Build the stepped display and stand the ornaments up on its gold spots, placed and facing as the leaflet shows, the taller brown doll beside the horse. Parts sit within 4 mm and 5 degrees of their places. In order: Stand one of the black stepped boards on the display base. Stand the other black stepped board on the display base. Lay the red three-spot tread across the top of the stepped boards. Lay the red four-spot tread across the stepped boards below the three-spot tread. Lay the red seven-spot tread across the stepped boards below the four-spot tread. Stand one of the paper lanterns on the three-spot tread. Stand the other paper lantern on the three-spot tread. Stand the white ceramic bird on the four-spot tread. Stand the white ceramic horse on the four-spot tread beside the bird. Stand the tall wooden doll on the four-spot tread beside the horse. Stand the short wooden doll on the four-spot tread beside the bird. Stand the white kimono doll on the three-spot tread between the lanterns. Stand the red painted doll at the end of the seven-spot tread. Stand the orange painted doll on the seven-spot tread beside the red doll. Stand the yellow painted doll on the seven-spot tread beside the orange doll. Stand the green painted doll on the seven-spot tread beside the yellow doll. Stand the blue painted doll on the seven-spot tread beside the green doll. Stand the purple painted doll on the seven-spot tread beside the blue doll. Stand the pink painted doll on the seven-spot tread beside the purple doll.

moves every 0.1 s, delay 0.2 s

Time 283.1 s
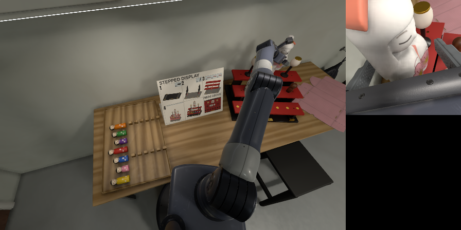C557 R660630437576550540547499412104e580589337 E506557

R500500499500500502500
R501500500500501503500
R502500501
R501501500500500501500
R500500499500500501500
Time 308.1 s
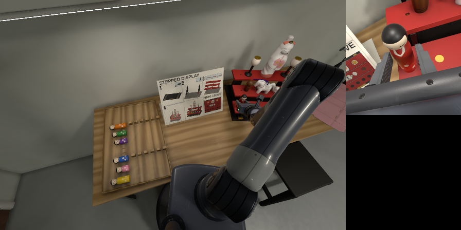C557 R608674390504550587600500496042e590564318 E506557

hold
R499495492
R499490484
R499485475
R497482469
R491477464499498500500
R483474461498496500500
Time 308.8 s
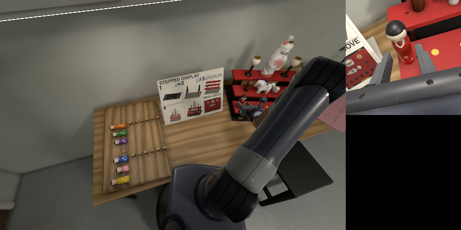C557 R607669382504550587600500496042e590560314 E506557

R469475466496493500500
R457479475494490500500
R449483481492488500500
R445486485491486500500
R443489488490485500500
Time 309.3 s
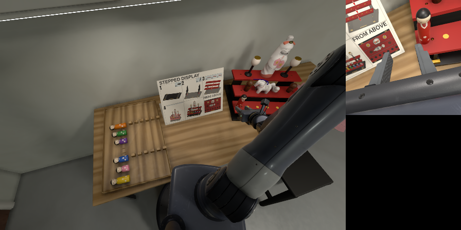C557 R592657365494556583600500507042e583544301 E506557

R444491490490484499500
R443493491491484498500
R443494492491484498500
R443495493491483499500
R444496495492483500500
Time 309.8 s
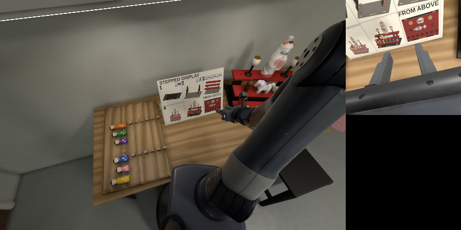C557 R561651358474570567594501535042e564532294 E506557

R444497497492483500500
R443497498492482500500
R444498499492483499500
R443498500492483499500
R443498499492483499500
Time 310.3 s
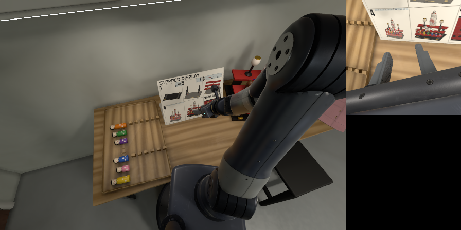C557 R530650356458579544578507562042e550528292 E506557

R445499498493483498500
R445498498494483496500
R446498498495483495500
R447498498495483495500
R447499499496483494500
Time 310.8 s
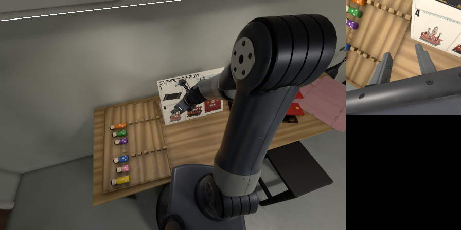C557 R497649355454587516553513584042e535530296 E506557

R447500501498483493500
R448501502499483493500
R449502503499484493500
R448504504500484492500
R450506505501485492500
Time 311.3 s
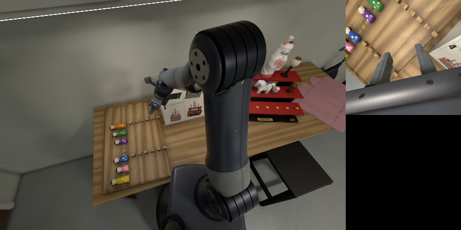C557 R470649356463593500528512595042e522535301 E506557

R450508505502486492500
R450511505502487492500
R451514505502487493500
R452518503503487493500
R453521501504488492500
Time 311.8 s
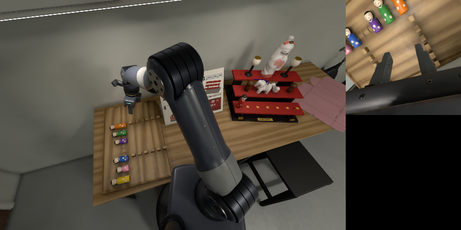C557 R442654358479598493503507600042e502548308 E506557

R455525499504489492500
R459529498504490493500
R465536496504492493500
R474539496503494495500
R486538497502496498500
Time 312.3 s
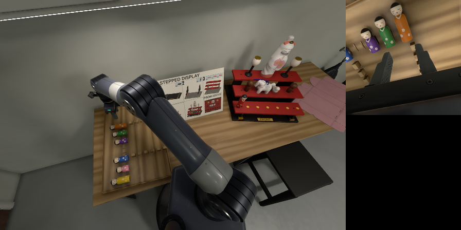C557 R417669358496600497482502598042e481571311 E506557

R495534498
R500524499501500500500
R501516500
R500508500
hold
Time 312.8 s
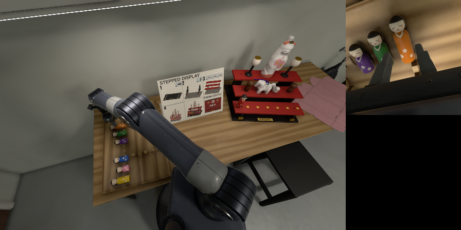C557 R412687357500600500477500597042e472591312 E506557

hold
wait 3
R503499499
hold
hold
hold
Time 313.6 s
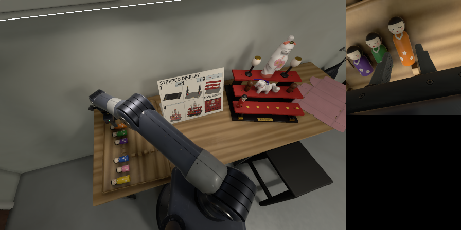C557 R412688357500600500477500597042e473591312 E506557

R501504499
R501511498500500501500
R500517498
R500519499
R501519499
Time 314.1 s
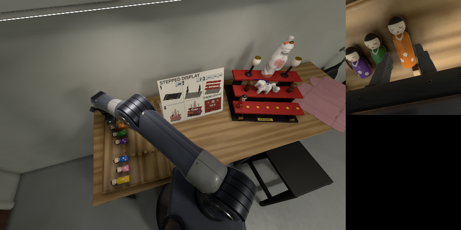C557 R412693357499600500477500597042e472593313 E506557

R501515499
R501512499
R501509499
R501505499
hold
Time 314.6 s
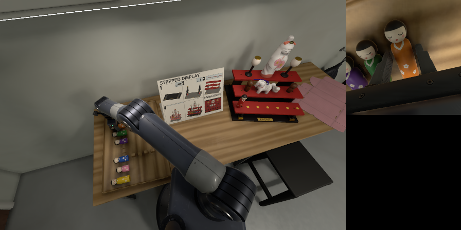C557 R412701357499600500477500597042e471598313 E506557

hold
R501498500500500500460
R501499500500500500460
R501499499500500500460
hold
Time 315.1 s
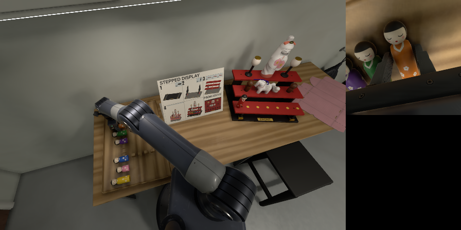C557 R412701357499600500477500597036e471600313 E506557

hold
hold
R501491500
R501482500
R502475500500500501500
R505471501499501502500
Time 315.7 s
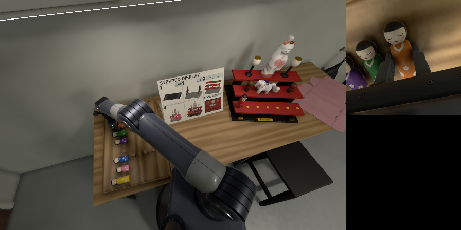C557 R412698357499600500477500597031e472597313 E506557

R512467504498502503500
R519463507498503505500
R527461508497505508500
R534463509497506510500
R539466509497507511500
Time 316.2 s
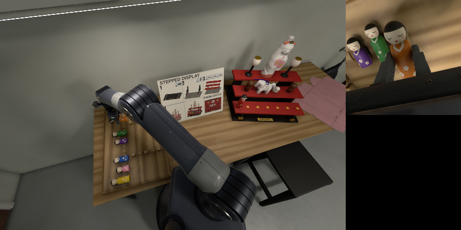C557 R420680360491600497482502598031e480577314 E506557

R542468507498508512500
R544471505499509512500
R546473504500510511500
R547475503500511511500
R548477503501512510500
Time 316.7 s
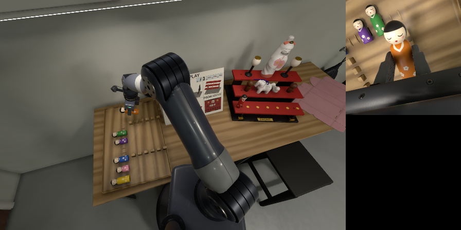C557 R440665364470595497496502600031e497558315 E506557

R549479503502513510500
R549480503503514511500
R551481505504514511500
R551483507505514510500
R550485509505515509500
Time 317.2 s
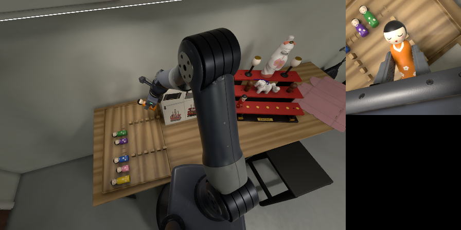C557 R469652367450586512523500597031e522539308 E506557

R552486510506515509500
R552487511507514508500
R552488511507514507500
R553489511508513507500
R554489511509513506500
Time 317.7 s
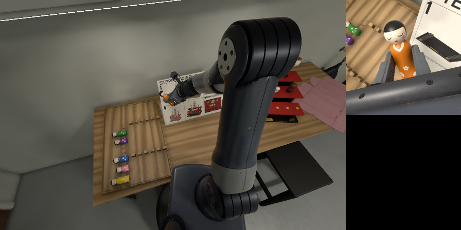C557 R495646372444576534546495588031e534534303 E506557

R554489510510513506500
R553489509510513505500
R554488510510514505500
R554488510510514505500
R555488511511514505500
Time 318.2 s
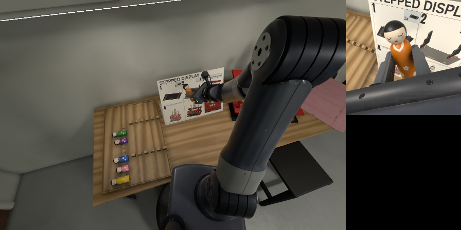C557 R524640378448561559568488572031e548532300 E506557

R554487511510515505500
R554486510510515505500
R555486509510515506500
R556487508510515506500
R556488507510514507500
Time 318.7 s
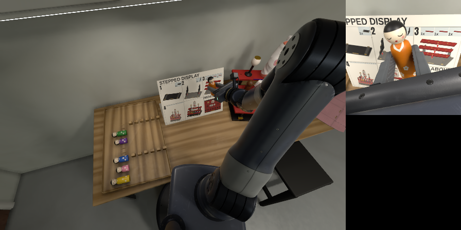C557 R554633384462543582586484548031e559533299 E506557

R556490506510514507500
R556492505510514507500
R555496503510513506500
R556501502510512506500
R555508502509511506500
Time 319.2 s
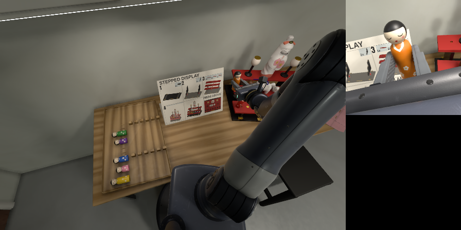C557 R588628388483520596598491519031e576540301 E506557

R552514502509510506500
R548523501508508505500
R542532501506507503500
R533540501505506502500
R525545501504504502500
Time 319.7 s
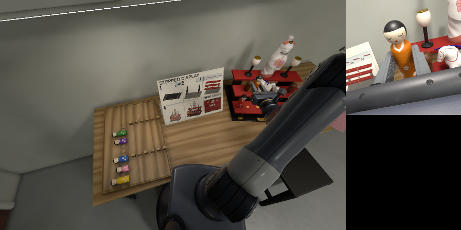C557 R613636389497505600600498503031e590553306 E506557

R517548501502503502500
R509546500501501501500
R504540499
R501533499
R500523499500501500500
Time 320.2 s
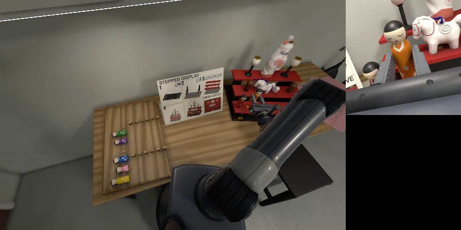C557 R624661390503500600600501497031e604578314 E506557

R499516499
R499507500
R499501500
hold
hold
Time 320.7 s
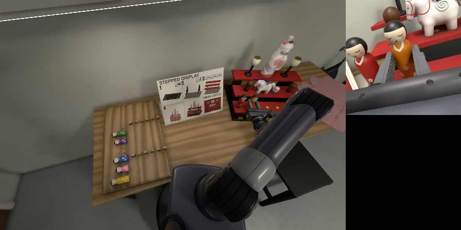C557 R624671390503500600600501497031e607589317 E506557

hold
hold
R498499499
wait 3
R500502500501499500500
R499505500502499499500
R499507500
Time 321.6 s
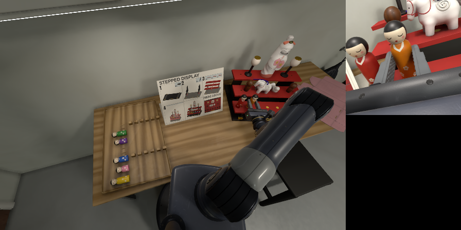C557 R624671390503500600600501497031e607589317 E506557

R500506500
R500503500
R499501499
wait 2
R499500499499500501511
hold
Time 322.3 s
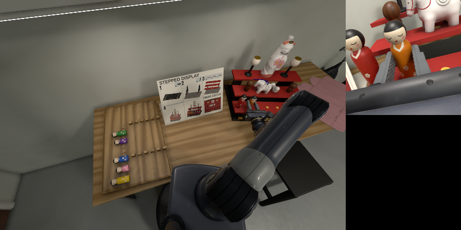C557 R624674391503498600600500497031e608593317 E506557

R499500499500500500500
hold
hold
hold
hold
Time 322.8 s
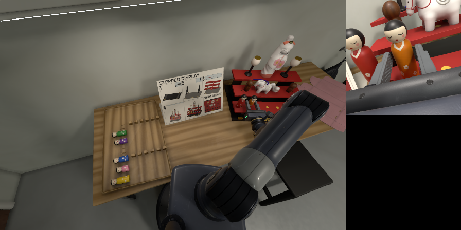C557 R624674390503499600600501497042e608593317 E506557

R500499491
R499499482
R499499471
R497499464
R491499457496498498500
R483498453491496496500
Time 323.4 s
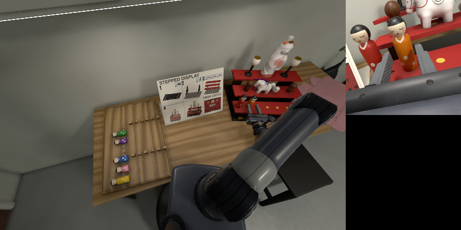C557 R623674381503499600600501497042e611592314 E506557

R473496456487495495500
R463494461485493494500
R457492466485490494500
R453491468485488494500
R451491471486488495500
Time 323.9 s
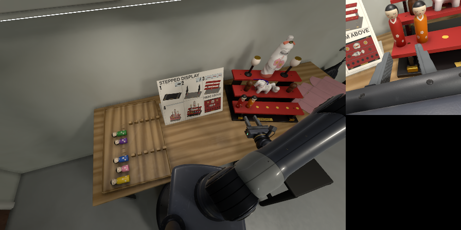C557 R610672358495520598600493507042e614578301 E506557

R449490474487487496500
R448489476487486496500
R446488477487486496500
R446488479487486497500
R446489480488485498500
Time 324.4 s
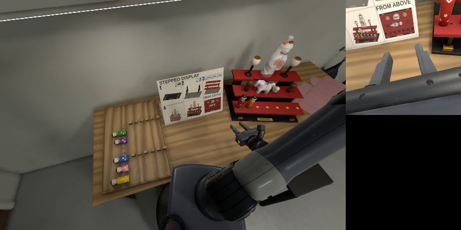C557 R583667343476544586594489532042e605558295 E506557

R446489482488485498500
R446489483487485497500
R446490484487485497500
R446490484488485498500
R446491484488486498500
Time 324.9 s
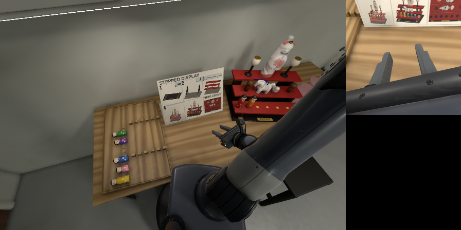C557 R554661333458564564582495558042e582540295 E506557

R446491484488486497500
R446491484489486497500
R447491482490486497500
R448492480491485496500
R449493478492485496500
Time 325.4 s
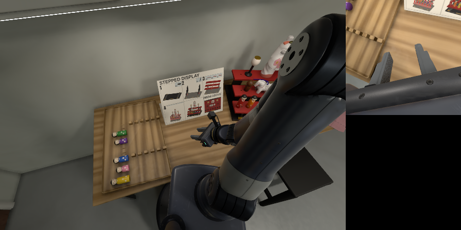C557 R525656324449578536564506577042e553528289 E506557

R449494476492484496500
R451495475493484495500
R451495475494483495500
R451496475494483494500
R451498475495483493500
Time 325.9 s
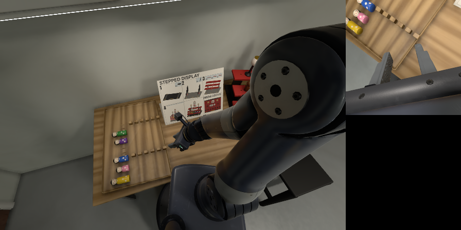C557 R494652310451587508537513592042e535523275 E506557

R452500475496483493500
R452503475497483493500
R452505475498483492500
R454509475499484490500
R455512476501485489500
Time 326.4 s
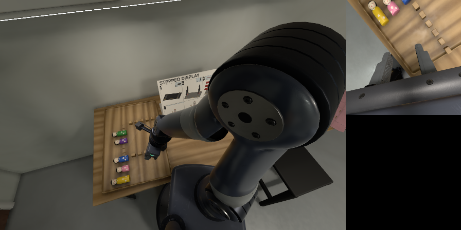C557 R470653297464593490512515598042e525525275 E506557

R457516477503486489500
R458521477504487489500
R461525479506489489500
R464529481508490490500
R469535483508492492500
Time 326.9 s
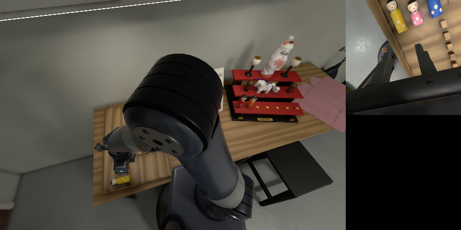C557 R446661284487599489488510599042e502533275 E506557

R476539486507494495500
R486538492504496497500
R495534497
R500526500
R501517500
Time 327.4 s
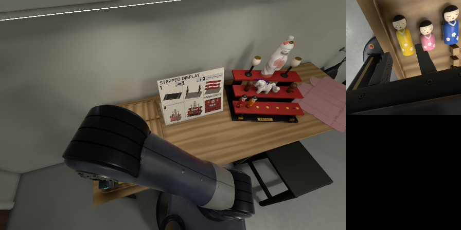C557 R433683277500600500476500597042e476552270 E506557

R501507500
hold
hold
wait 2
R501500501
R502500501
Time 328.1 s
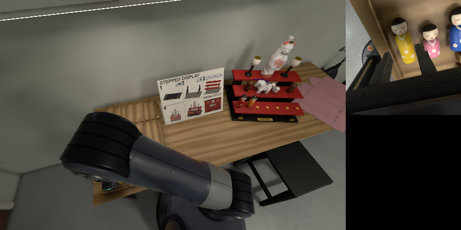C557 R433688277500600499477500597042e473555271 E506557

hold
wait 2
R500505501501500500500
R500512501
R500517500
R501520500
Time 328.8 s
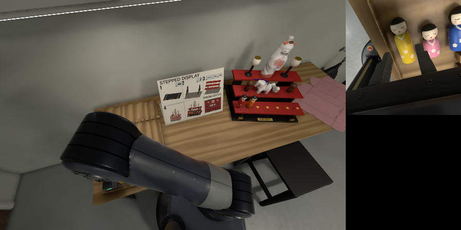C557 R433689277500600500477500597042e473555271 E506557

R501520500
R501517500
R501513500
R500509500
hold
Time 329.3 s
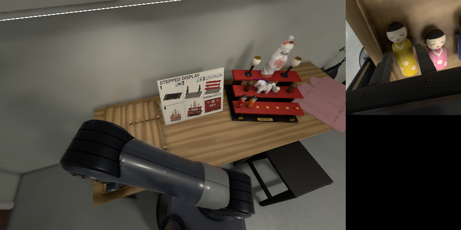C557 R433699277500600500477500597042e467563272 E506557

R501501500
R501499500500500500460
R501499500500500500460
R501499501500500501460
hold
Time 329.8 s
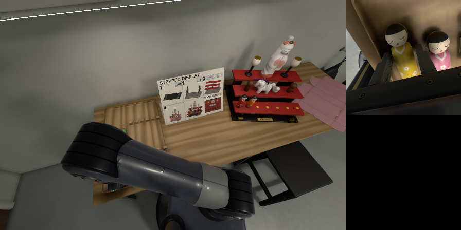C557 R433702277500600500477500597040e466565272 E506557

R501500500500500500500
hold
hold
R501492500
R501483501
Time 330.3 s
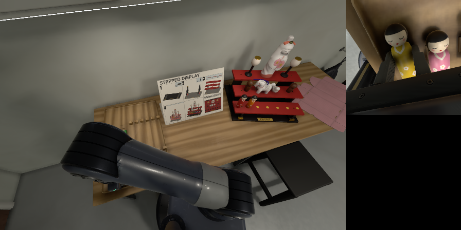C557 R433702277500600500477500597031e466565272 E506557

R503476502
R506473503499501501500
R512469506498502503500
R518466510497502504500
R525464515496503506500
